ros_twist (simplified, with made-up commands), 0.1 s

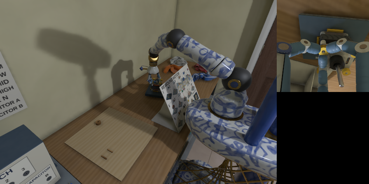R 598 -205 97, 0 -1 -100, -10 -100 1, 14, tips 0 -13 132, 14 8 132, -14 8 132. Base. Camera 65 734 681, 49 -69 -53, -82 -58 0

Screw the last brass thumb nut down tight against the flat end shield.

twist: {linear: {x: 0.000, y: 0.000, z: 0.000}, angular: {x: 0.00, y: 0.00, z: -0.61}}
gripper: {position: 0.000}
thumb: {thumb_x: 0.000, thumb_y: 0.000, thumb_z: 0.000}
index: {index_x: 0.000, index_y: 0.000, index_z: 0.000}
middle: {middle_x: 0.000, middle_y: 0.000, middle_z: 0.000}
cmd_vel: {linear: {x: 0.000, y: 0.000}, angular: {z: 0.00}}
